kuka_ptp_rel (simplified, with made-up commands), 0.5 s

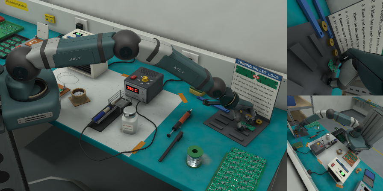R joints 18 73 52 6 -46, 812 -262 10, 16 -51 -85, 96 28 1, 14, tips 17 26 106, 17 67 108, 6 43 74. Torso joints 574. Base. Camera 73 -1073 917, 28 75 -60, 94 -35 0

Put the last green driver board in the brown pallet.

PTP_REL {A1 0.00, A2 0.03, A3 -0.05, A4 0.03, A5 0.00}
GRIP(6.7)
SET_thumb({thumb_x 1.1, thumb_y 4.5, thumb_z 0.1})
SET_index({index_x 1.5, index_y -5.0, index_z 0.1})
